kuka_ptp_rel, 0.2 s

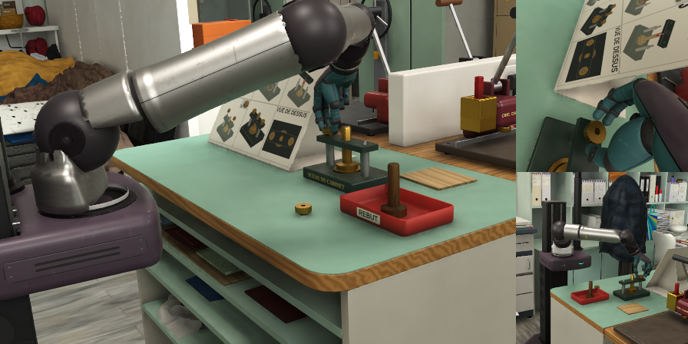R joints 24 71 83 74 -49 59 -40, 602 234 111, 1 -2 -100, 15 99 -2, 31, tips 15 24 124, 24 70 126, 6 70 125, -10 40 66, -21 40 59. Torso joints 621. Camera -53 -908 382, 38 89 -27, 91 -41 -7

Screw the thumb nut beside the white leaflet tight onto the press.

PTP_REL {A1 -8.04, A2 3.11, A3 1.87, A4 -14.09, A5 1.71, A6 17.74, A7 -21.67}
GRIP(31.1)
